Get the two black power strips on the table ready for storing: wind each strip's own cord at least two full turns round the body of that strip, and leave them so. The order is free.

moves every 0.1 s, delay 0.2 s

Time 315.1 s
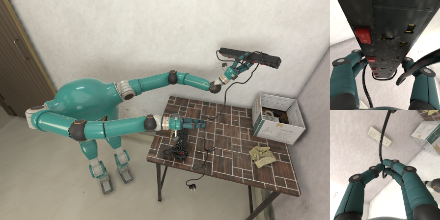C543 R542651386599497490510561579000t500489646i512503646m488506648e411649377 L612612469562422506432443455062t500538645i512459646m488459646e516667508

R498491499496500499500 L494519507511495491500
R499491500496500499500 L493518507510495492500
R499491500496501498500 L493517507509494493500
R499491501496501499500 L493516508509494493500
R500492501497500499500 L493514507508495493500
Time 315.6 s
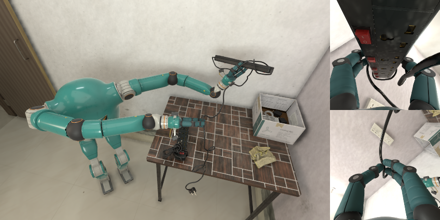C543 R541646385599494490511566574000t500489646i512503646m488506648e410646376 L608623471548412493428465441062t500538645i512460646m488459646e515671511

R500492501497500499500 L493512506507495494500
R500494501497500499500 L494510505506496495500
R499495501 L495508505505497496500
R499497501499500500500 L497504503503498497500
hold
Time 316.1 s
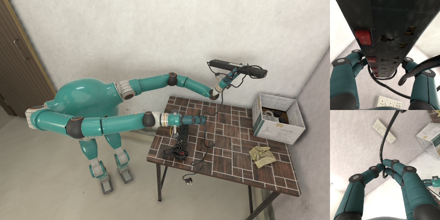C543 R541642385599492490513571570000t500489646i512503646m488506648e410644377 L604631475538409484430483430062t500538645i512460646m488459647e514673513

hold
hold
hold
hold
hold
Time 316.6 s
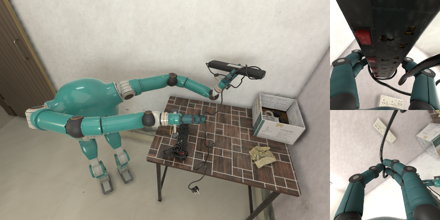C543 R541642385599492490513571569000t500489646i512503646m488506648e410643378 L603633475536408483431487429062t500538645i512460646m488459647e514674513

hold
hold
hold
hold
hold
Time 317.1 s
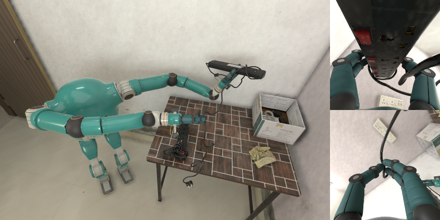C543 R541642385599492490513571569000t500489646i512503646m488506648e410643378 L603633475536408483431486429062t500538645i512460646m488459647e514674513

hold
hold
hold
hold
hold
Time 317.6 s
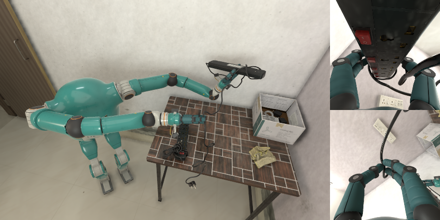C543 R541642385599492490513571569000t500489646i512503646m488506648e410643378 L603633475536408483431486429062t500538645i512460646m488459647e514674513

hold
hold
hold
hold
hold
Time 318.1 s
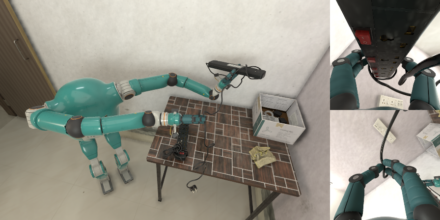C543 R541642385599492490513571569000t500489646i512503646m488506648e410643378 L603633475536408483431486429062t500538645i512460646m488459647e514674513

hold
hold
hold
hold
hold
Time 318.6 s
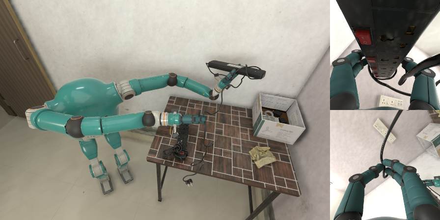C543 R541642385599492490513571569000t500489646i512503646m488506648e410643378 L603633475536408483431486429062t500538645i512460646m488459647e514674513

hold
hold
hold
hold
hold
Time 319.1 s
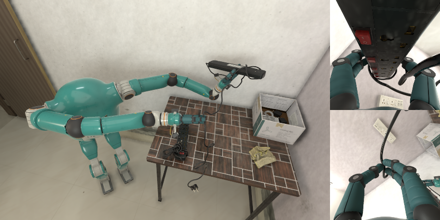C543 R541642385599492490513571569000t500489646i512503646m488506648e410643378 L603633475536408483431486429062t500538645i512460646m488459647e514674513

hold
hold
hold
hold
hold
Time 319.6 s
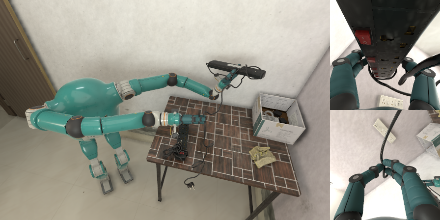C543 R541642385599492490513571569000t500489646i512503646m488506648e410643378 L603633475536408483431486429062t500538645i512460646m488459647e514674513

hold
hold
hold
hold
hold
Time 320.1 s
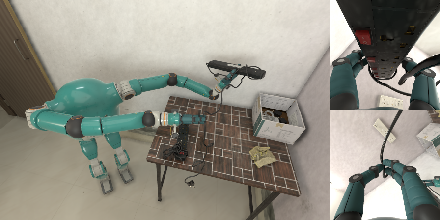C543 R541642385599492490513571569000t500489646i512503646m488506648e410643378 L603633475536408483431486429062t500538645i512460646m488459647e514674513

hold
hold
hold
hold
hold
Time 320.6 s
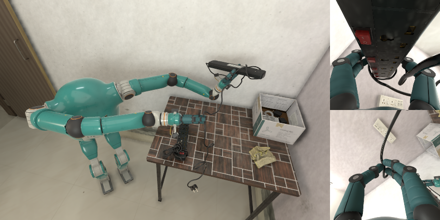C543 R541642385599492490513571569000t500489646i512503646m488506648e410643378 L603633475536408483431486429062t500538645i512460646m488459647e514674513

hold
hold
hold
hold
R499497500499500499500 L497503501503498499500
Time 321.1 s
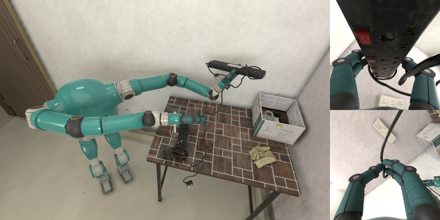C543 R541642385599492490513571569000t500489646i512503646m488506648e410643378 L603633475536408483431486429062t500538645i512460646m488459647e514674513

R499493500497501499500 L495508502505496497500
R498491499496501499500 L494511503507495495500
R498491499496500499500e498492501 L493513503508495494500
R497490499496500499500 L491515502509495494500
R497488499496501499500 L490517501510495494500
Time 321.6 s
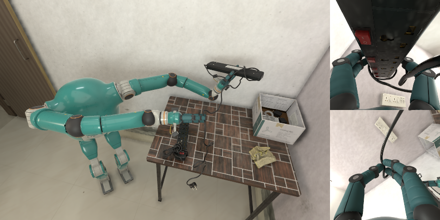C543 R541639385599491490514574566000t500489646i512503646m488506648e409642378 L601636476533408478434494425062t500538645i512460646m488460647e513675513

R497488499495501498500 L489519500511495493500
R497487498495501498500 L489519498512495493500
R496487497495501499500 L488520495513495493500
R495486497494501499500 L487520493513496492500
R496487498494501498500 L488521491513497492500
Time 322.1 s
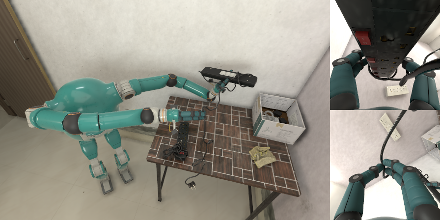C543 R540633385599488489516579560000t500489646i512503646m488506648e408638378 L596647476524410463442517420062t500538645i512460646m488460647e512677515

R497488499494500499500 L489521488513497493500
R497488499494500499500 L489521486514497493500
R496488499495501499500 L488520485514498493500
R497489499495501499500 L488521483514498493500
R498490500494501499500 L488521482514498493500
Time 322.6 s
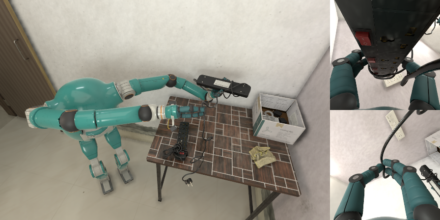C543 R538626384598485490518585550000t500489646i512503646m488506648e406634378 L589659470515419443452544424062t500538645i512460646m488460647e512679516

R498492500494501499500 L489520482514499493500
R498493501494501499500 L490519482514499492500
R499495502494501499500 L490519483514499492500
R500496503495501500500 L491519484514500492500
R500497504496500500500 L491518484514500492500
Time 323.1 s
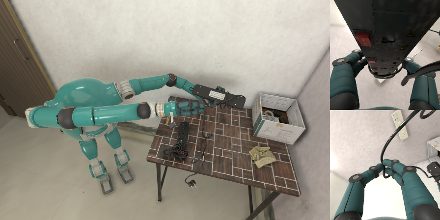C543 R537622384598482490520589540000t500489646i512503646m488506648e406631379 L582671460506435424462569438062t500539645i512460646m488460647e512677516

R500499504496500500500 L492516484513500491500
R500501504496500500500 L493516486513500491500
R501501506496500501500 L494515487513500492500
R501502506496500501500 L495513489512500492500
R500502506496500500500 L496512490511500492500
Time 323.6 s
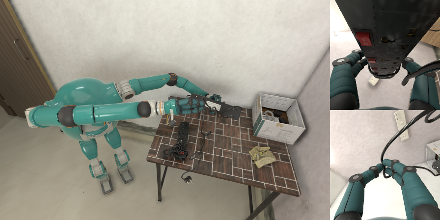C543 R537621386598482491520592532000t500489645i512503646m488506648e406630381 L577682451497455411476587457062t500539645i512460646m488460647e513674514

R501503505497500500500 L497511492510500492500
R501503505498500500500 L497509493509500493500
R501503505498500500500 L498508495508500494500
R501503504498500500500 L498507496506501495500
R500501502 L499503498504500497500
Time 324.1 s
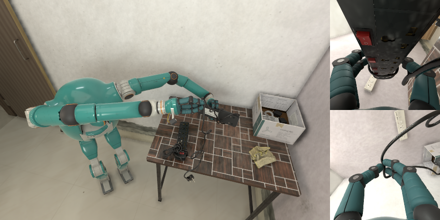C543 R538623389598483492519594527000t500489645i512503646m488506648e407630383 L575689445491474404489596475062t500539645i512460646m488460647e514671512

hold
R499499500
hold
hold
hold
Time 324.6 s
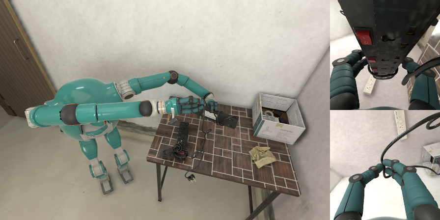C543 R538624390598483492519595525000t500489645i512503646m488506648e407630383 L574691444490480403495598481062t500539645i512460646m488460647e514669512

hold
hold
hold
hold
hold
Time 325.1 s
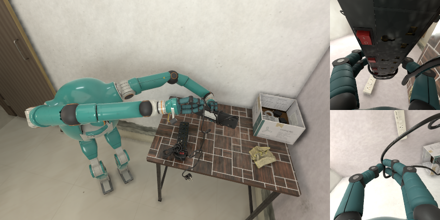C543 R539624390598483492519595525000t500489645i512503646m488506648e407630383 L574691444490480403494598481062t500539645i512460646m488460647e514669512

hold
hold
hold
hold
hold
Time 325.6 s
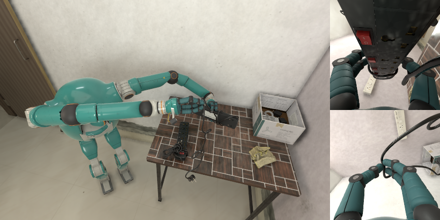C543 R539624390598483492519595525000t500489645i512503646m488506648e407630383 L574691444490480403494598481062t500539645i512460646m488460647e514669512

hold
hold
hold
hold
hold
